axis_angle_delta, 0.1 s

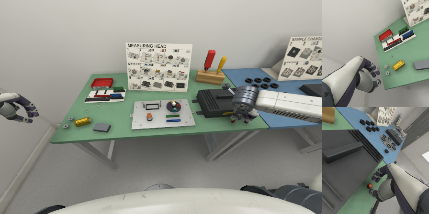R 426 -432 40, 0 0 -100, 26 -97 0, 27, tips 15 26 125, 23 67 126, 7 67 125, -10 40 66, -22 39 60. L 395 455 188, 0 1 -100, -98 -21 0, 12, tips 15 -33 124, 24 -61 126, 6 -61 125, -10 -40 66, -22 -39 60. Base. Head -5 49. Camera 127 -6 510, 65 -5 -76, -8 -100 0

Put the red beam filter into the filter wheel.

right position: 0.0 0.0 -1.5; rotation: 0.75 -0.66 -0.05 0.1; gripper: 2.7; thumb: 0.0 0.0 0.0; ring: 0.0 0.1 -0.1; little: 0.0 0.0 0.0
left position: 0.0 0.0 0.0; gripper: 1.3; thumb: 0.0 0.0 0.0; index: 0.0 0.0 -0.1; middle: 0.0 0.0 0.0; ring: 0.0 0.0 0.0; little: 0.0 0.0 0.0
